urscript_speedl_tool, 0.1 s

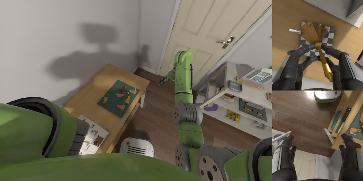R 267 593 429, 0 100 0, -99 0 17, 126, tips 18 -74 147, 18 74 147, -18 74 147, -18 -74 147. L -661 762 71, 17 98 -9, -16 -6 -98, 12, tips 18 15 146, 18 -13 145, -18 -5 142, -18 5 142. Base. Camera 870, 0 85 53, 100 0 0

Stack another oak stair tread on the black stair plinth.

speedl(in_tool([0.000, 0.000, 0.000, 0.00, 0.00, 0.00]), a=5) # right
rq_move(0) # right
set_thumb([0.000, 0.000, 0.000]) # right
set_index([0.000, 0.000, 0.000]) # right
set_middle([0.000, 0.000, 0.000]) # right
set_ring([0.000, 0.000, 0.000]) # right
speedl(in_tool([-0.011, -0.003, 0.057, 0.00, 0.00, 0.00]), a=5) # left
rq_move(255) # left
set_thumb([0.000, 0.000, 0.000]) # left
set_index([0.000, 0.000, 0.000]) # left
set_middle([0.000, 0.000, 0.000]) # left
set_ring([0.000, 0.000, 0.000]) # left
set_base([0.000, 0.000, 0.00])
